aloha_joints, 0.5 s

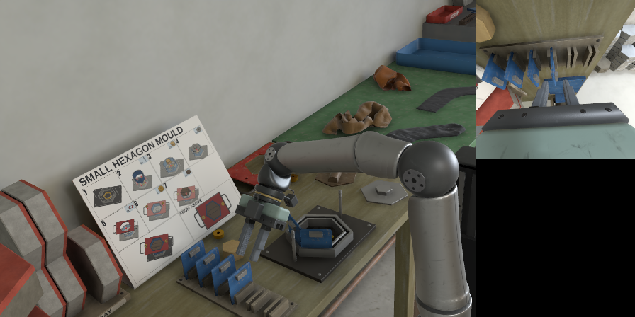R joints 69 1 -26 109 42 78 -107, 154 -396 912, 65 0 -76, 0 100 0, 28. Torso joints 238. Base. Camera 844 287 1660, -63 -62 -46, -65 75 -11
[1.199, 0.020, -0.457, 1.899, 0.734, 1.362, -1.865, 0.26, 0.238, 0.000, 0.000, 0.000]

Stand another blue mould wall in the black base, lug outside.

[1.185, 0.027, -0.446, 1.924, 0.739, 1.321, -1.866, 0.26, 0.238, 0.000, 0.000, 0.000]
